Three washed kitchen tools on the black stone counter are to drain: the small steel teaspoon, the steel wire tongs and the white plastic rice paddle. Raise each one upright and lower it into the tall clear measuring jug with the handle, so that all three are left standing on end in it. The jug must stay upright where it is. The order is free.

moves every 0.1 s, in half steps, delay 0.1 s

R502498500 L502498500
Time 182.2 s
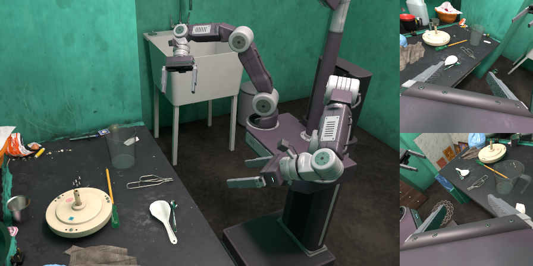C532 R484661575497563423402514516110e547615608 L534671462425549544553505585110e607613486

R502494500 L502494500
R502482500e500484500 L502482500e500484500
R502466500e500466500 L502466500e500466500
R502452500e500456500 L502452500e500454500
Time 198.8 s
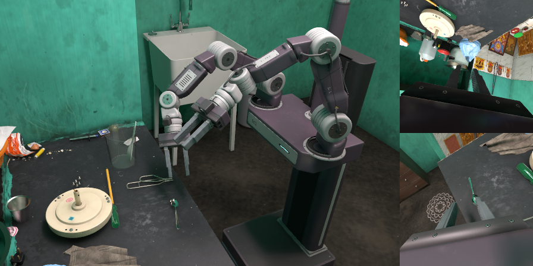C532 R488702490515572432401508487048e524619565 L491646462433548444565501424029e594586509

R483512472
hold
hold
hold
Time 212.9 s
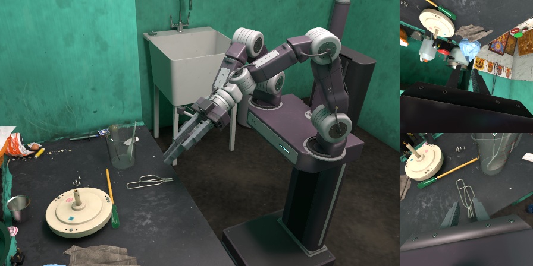C532 R476701515438577485486508599036e546602559 L491646461433548444565501424029e593586509

R515516496510484499500
hold
hold
hold
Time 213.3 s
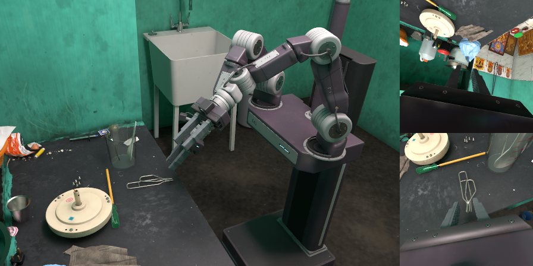C532 R479706514441579484474500596036e546604557 L491646461433548444565501424029e593586509

hold
hold
R500500502
hold
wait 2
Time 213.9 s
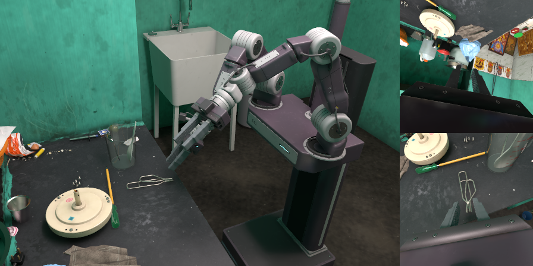C532 R479706514441579484474500597036e546604557 L491646462433548444565501424029e593586509

R490522501
R478546499
R476558497
R480558496500498500500
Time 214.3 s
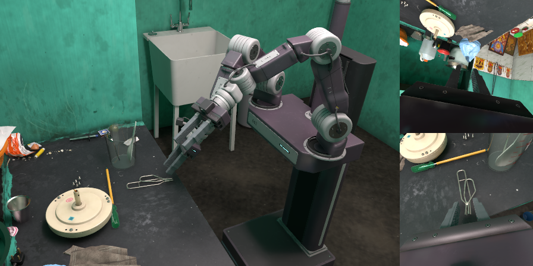C532 R476712514441579484474500597036e543607556 L491646462433548444565501424029e593586509

R488550497
R496536498
R500518500
hold
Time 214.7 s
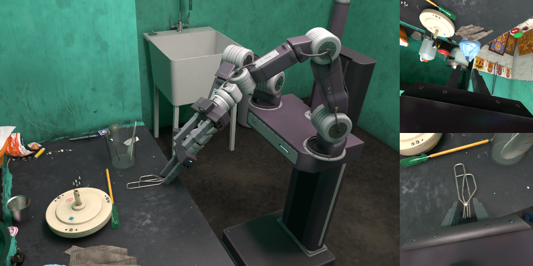C532 R474722513441579484473500596035e538615552 L491646462433548444565501424029e594586509

hold
hold
R502500500500500500464
hold
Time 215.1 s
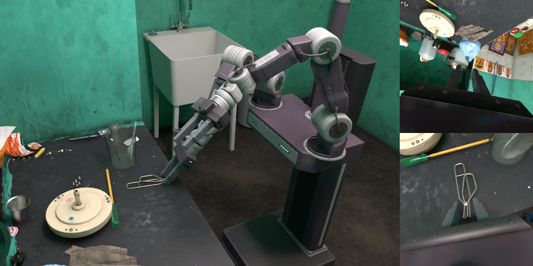C532 R474722513441579484473500596035e538616552 L491646462433548444565501424029e593586509

hold
hold
hold
hold
R498484504500502502500
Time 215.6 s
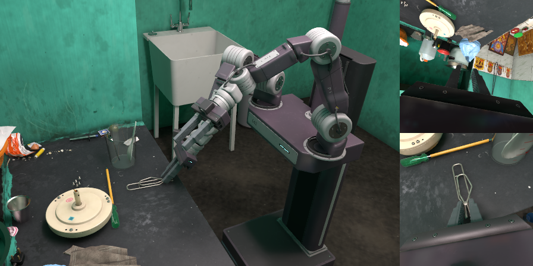C532 R474722513441579484473500596016e538616552 L491646461433548444565501424029e593586509

R495456505498504502500
R490424503494508503500
R486402502489512507500
R480390500485516508500
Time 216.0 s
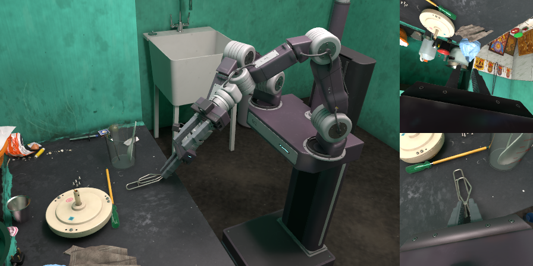C532 R473714513440578484476502597016e540611554 L490646461433548444565501424029e594586509

R474386497481518510500
R470384494476520511500
R470382494474520511500
R471382492472518511500
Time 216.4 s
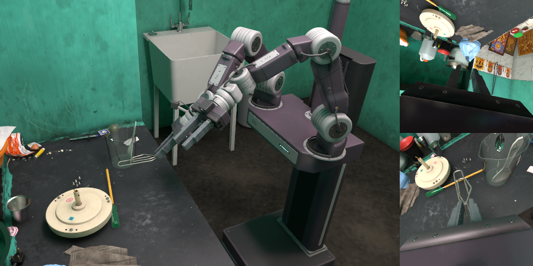C532 R467691513433572482488514598016e546601561 L491646462433548444565501424029e594586509

R471380492471520511500
R473382493471520511500
R473382493471518511500
R472384497469518510500
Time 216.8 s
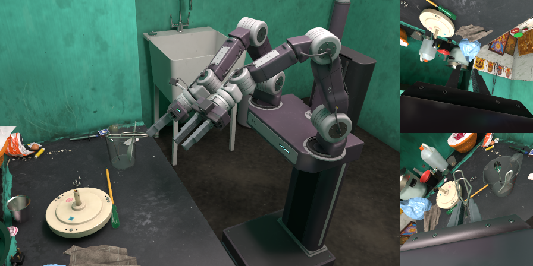C532 R461667511425563478500533594016e551595568 L491646462433548444565501424029e593586509

R473388503467520508500
R474402513467522506500
R473418523468524502500
R474436531470526496500
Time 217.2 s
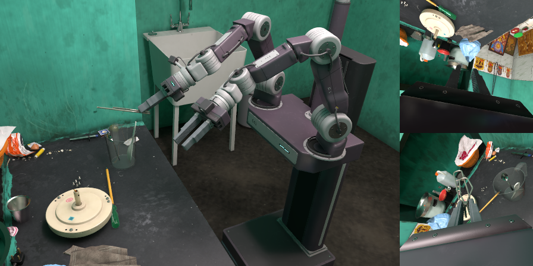C532 R456644512419554476511554583016e554591572 L491646462433548444565501424029e593586509

R477452538471526492500
R481468540473526491500
R481480544473528489500
R483488544475528487500
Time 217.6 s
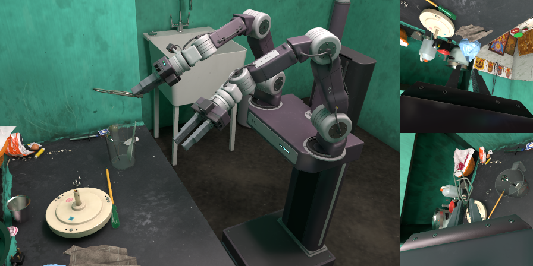C532 R450634519418553480528569566016e554590575 L491646462433548444565501424029e593586509

R485496544476526485500
R488504545476526483500
R490510545476526483500
R493514541476524483500
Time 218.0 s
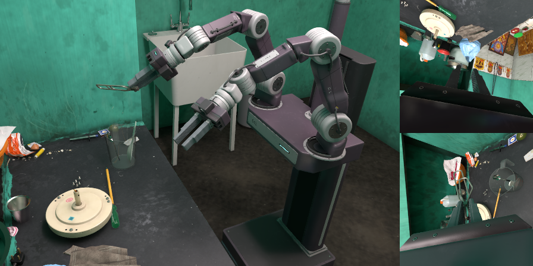C532 R447633527420558485545575548016e551591577 L491646462433548444565501424029e593586509

R495518540476524481500
R498520536476524481500
R498524534476524481500
R498524530476522479500
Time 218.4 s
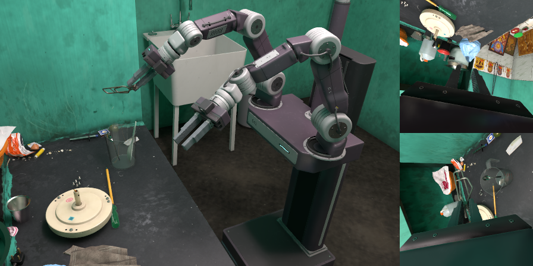C532 R445638536427567488564573522016e549591579 L491646462433548444565501424029e594586509

R501524526474522479500
R501524522474522479500
R502526520474522479500
R500524516474520479500
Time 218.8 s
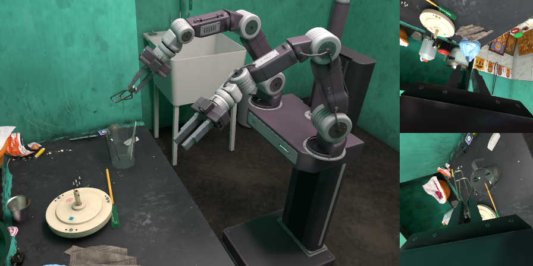C532 R445642541435575486575566501016e545592580 L491646462433548444565501424029e594586509

R499522512472518480500
R499520508472518480500
R497516506472518480500
R496514502470518480500
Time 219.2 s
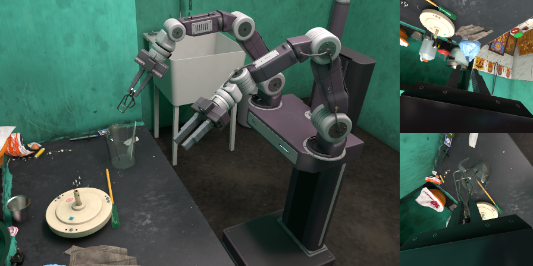C532 R444648544446581478584549475016e540595582 L491646462433548444565501424029e594586509

R492512497470516480500
R489508495468514482500
R487504492468514484500
R483500492466514484500
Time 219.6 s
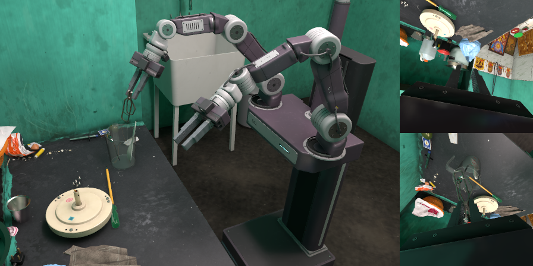C532 R442651544455583466585529456016e534599585 L491646462433548444565501424029e594586509

R479494489465512486500
R473488487465510488500
R469484486465510492500
R467480488465508494500
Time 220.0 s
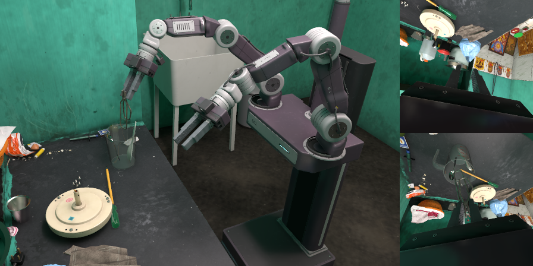C532 R437651541460577450583507444016e527604587 L491646462433548444565501424029e594586509

R467474490468506498500
R475478493476504499500
R488486497
hold
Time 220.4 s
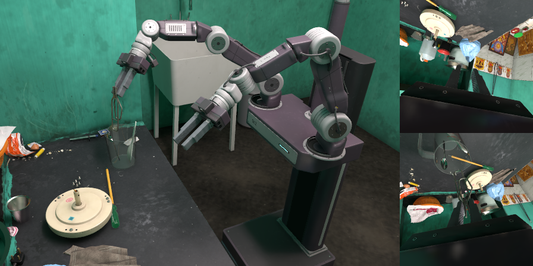C532 R431647539460566436580491441016e521611590 L490646462433548444565501424029e594586509

hold
R504498498
hold
hold
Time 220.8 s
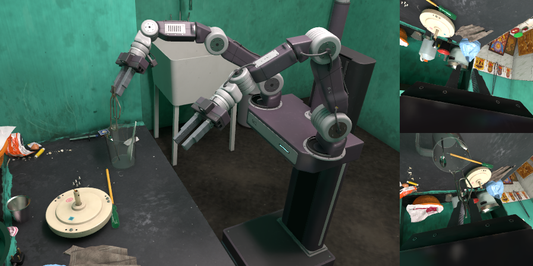C532 R430646539460565435580490441016e520612591 L491646462433548444565501424029e594586509

R504498498
R504498497
hold
hold
hold
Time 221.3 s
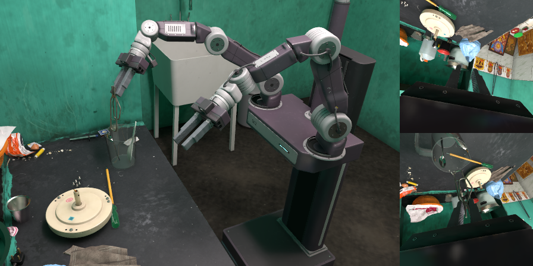C532 R430647538460565435580490441016e520612590 L491646462433548444565501424029e594586509

R505506505504508497500
R507520507509514493500
R504546500513512492500
R499572492513506492500
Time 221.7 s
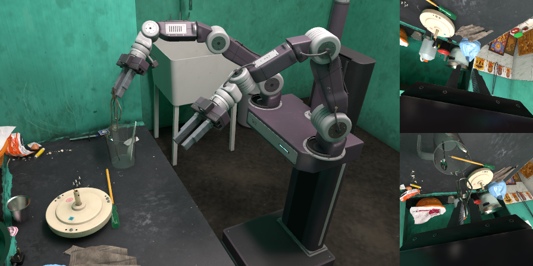C532 R431649539458568439577490437016e522610589 L490646462433548444565501424029e594586509

R495590487513502492500
R494592487513500494500
R496588485511500493500
R497584488511500493500
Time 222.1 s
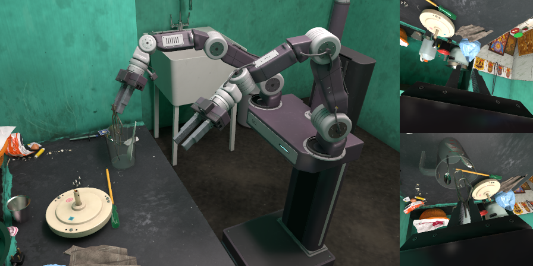C532 R429666537461576447575492434016e518616586 L490646462433548444565501424029e594586509

R497576490511500495500
R497564490508500497500
R497548492506500497500
R497534494504500498500
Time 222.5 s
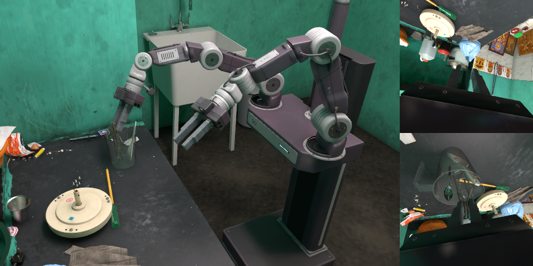C532 R428683535465581453574494433016e514625582 L491646462433548444565501424029e594586509

R498518498
hold
hold
hold
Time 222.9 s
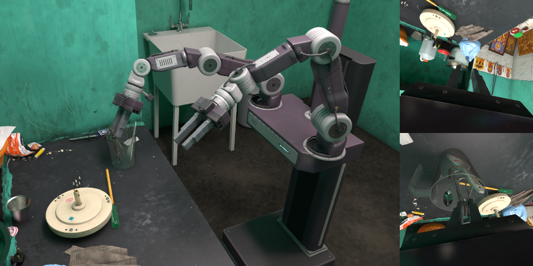C532 R427687534465582454574494433016e513629581 L491646462433548444565501424029e594586509

hold
R504502500502500498510
R504502500502500500509
hold
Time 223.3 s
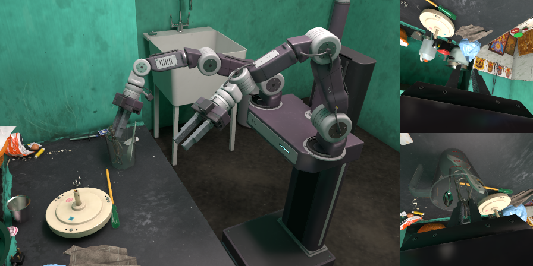C532 R427687534465582454574494433016e513629581 L491646462433548444565501424029e594586509

hold
R505482507
R512456514
R536446522501500494500
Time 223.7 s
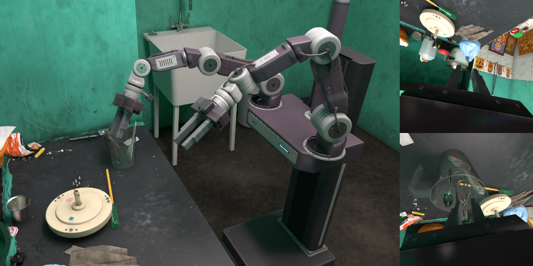C532 R427687534465582455574495433025e513628581 L490646462433548444565501424029e594586509

R569458527504500484500
R593474527507500479500
R604484527507500477500
R600486524505500478500
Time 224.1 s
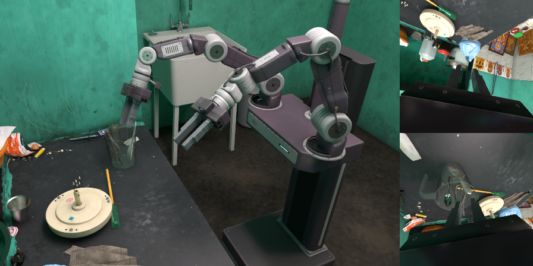C532 R439679539472586457573490433025e520614583 L491646462433548444565501424029e594586509

R586488521504500482500
R561490513503500488500
R532496506
R510498501500498496500
